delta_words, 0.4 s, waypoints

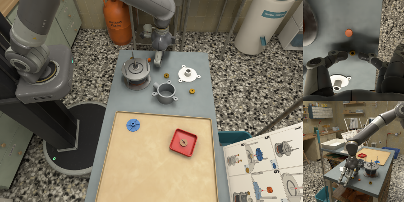R 34 691 689, 0 100 0, 27 0 96, 28, tips 0 -27 157, 30 123 159, 0 24 159, -30 122 159. Camera 1563, -2 85 53, 100 2 0

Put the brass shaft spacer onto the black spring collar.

R left 1 down 4 tipaway 0 close 1t500501500i500503497m500501501r500501499
